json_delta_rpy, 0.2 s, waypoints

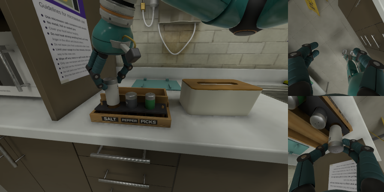R 473 -130 996, 45 6 -89, -17 98 -2, 32, tips 0 -26 145, 12 23 147, -12 22 146. L 301 379 1113, 26 7 -96, 18 -98 -2, 90, tips 0 54 145, 12 -53 146, -12 -53 147. Base. Head -34 24. Camera 185 -52 1074, 76 -51 -41, -56 -83 0

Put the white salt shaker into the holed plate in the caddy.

{"right": {"position": {"x": 0.7, "y": -0.6, "z": -2.6}, "rotation": {"roll": 0.0, "pitch": 0.9, "yaw": 0.0}, "grip": 0.13, "thumb": {"thumb_x": 0.0, "thumb_y": 15.9, "thumb_z": -4.9}, "index": {"index_x": 0.0, "index_y": -12.7, "index_z": -3.8}, "middle": {"middle_x": 0.0, "middle_y": -12.6, "middle_z": -3.9}}, "left": {"position": {"x": 0.0, "y": -0.1, "z": 0.0}, "thumb": {"thumb_x": 0.0, "thumb_y": 0.5, "thumb_z": 0.1}, "index": {"index_x": 0.0, "index_y": -0.3, "index_z": 0.0}, "middle": {"middle_x": 0.0, "middle_y": -0.1, "middle_z": -0.3}}}
